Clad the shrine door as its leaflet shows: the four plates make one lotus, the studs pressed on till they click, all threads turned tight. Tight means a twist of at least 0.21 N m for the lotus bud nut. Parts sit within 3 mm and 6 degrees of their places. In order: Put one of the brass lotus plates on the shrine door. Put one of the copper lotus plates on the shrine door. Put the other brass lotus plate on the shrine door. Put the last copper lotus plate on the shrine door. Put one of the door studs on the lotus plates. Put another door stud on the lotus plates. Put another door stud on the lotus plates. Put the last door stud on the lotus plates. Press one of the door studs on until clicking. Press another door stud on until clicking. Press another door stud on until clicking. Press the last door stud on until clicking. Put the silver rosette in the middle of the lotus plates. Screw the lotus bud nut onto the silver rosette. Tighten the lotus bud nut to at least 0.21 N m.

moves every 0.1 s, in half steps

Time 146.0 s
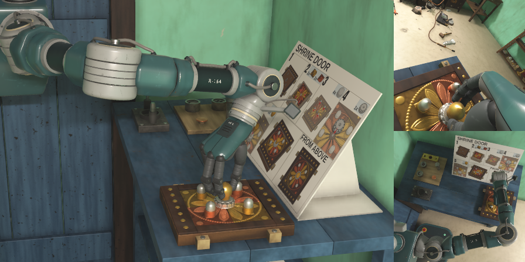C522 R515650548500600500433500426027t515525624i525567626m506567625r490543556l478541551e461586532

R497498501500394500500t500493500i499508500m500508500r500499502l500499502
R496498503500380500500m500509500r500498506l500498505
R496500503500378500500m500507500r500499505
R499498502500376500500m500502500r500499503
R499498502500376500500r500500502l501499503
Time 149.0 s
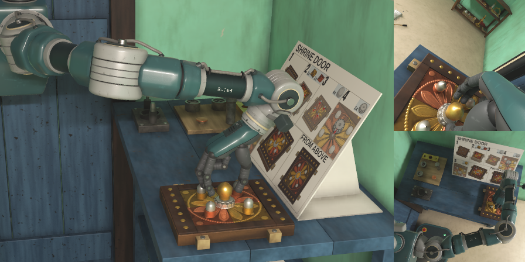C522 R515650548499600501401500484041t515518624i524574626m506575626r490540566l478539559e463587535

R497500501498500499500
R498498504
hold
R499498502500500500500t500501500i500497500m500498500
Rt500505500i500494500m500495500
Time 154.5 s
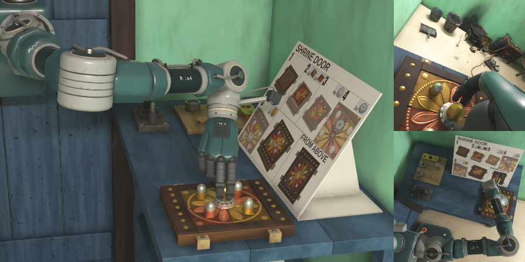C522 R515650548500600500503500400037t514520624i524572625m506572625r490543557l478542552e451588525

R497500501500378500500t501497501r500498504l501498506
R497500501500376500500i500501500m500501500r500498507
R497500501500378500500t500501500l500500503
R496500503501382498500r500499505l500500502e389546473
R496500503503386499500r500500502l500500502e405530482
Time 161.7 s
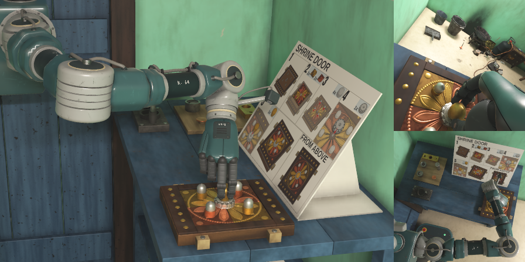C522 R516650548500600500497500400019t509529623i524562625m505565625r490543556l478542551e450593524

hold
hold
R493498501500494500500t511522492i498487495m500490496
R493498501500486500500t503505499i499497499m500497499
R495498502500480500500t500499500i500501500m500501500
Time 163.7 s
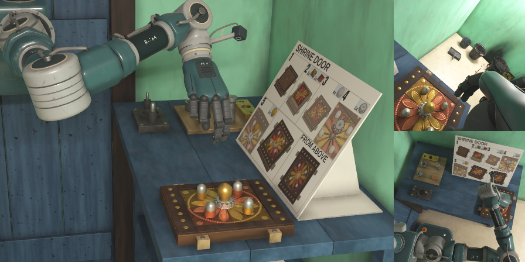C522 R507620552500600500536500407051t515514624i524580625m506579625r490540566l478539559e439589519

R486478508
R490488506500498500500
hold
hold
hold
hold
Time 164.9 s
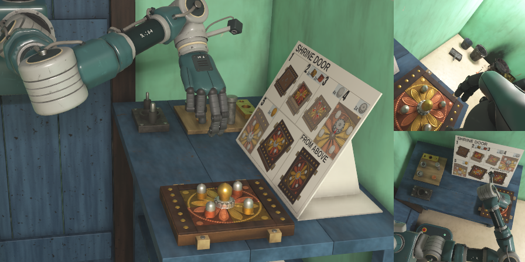C522 R506617552500600500538500407051t515514624i524580625m506579625r490540566l479539560e438587519

hold
hold
hold
hold
hold
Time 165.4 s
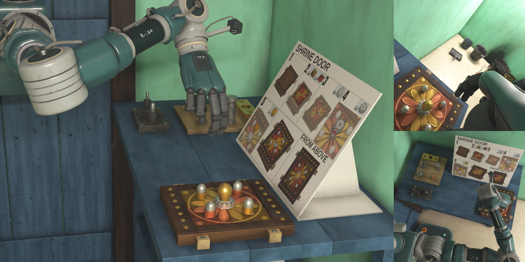C522 R506617552500600500538500407051t515514624i524580625m506579625r490540566l479539560e438587519

hold
hold
hold
hold
hold
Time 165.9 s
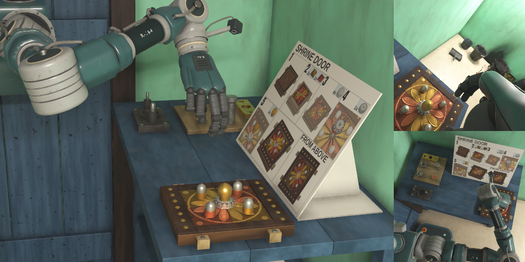C522 R506617552500600500538500407051t515514624i524580625m506579625r490540566l479539560e438587519

done
